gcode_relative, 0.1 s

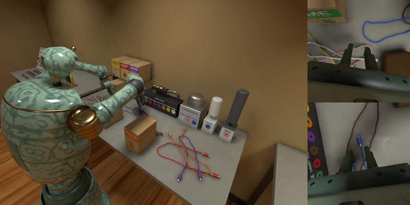R 612 -91 113, 5 -35 -93, -99 -13 0, 29. L 571 225 127, 24 -8 -97, -34 -94 0, 30. Base. Camera -139 -745 732, 70 50 -51, 60 -80 4

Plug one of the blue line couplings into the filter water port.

T1 G91 G1 X-1.0 Y0.2 Z-4.1 A-1.1 B-0.1 C-0.1 S29.0
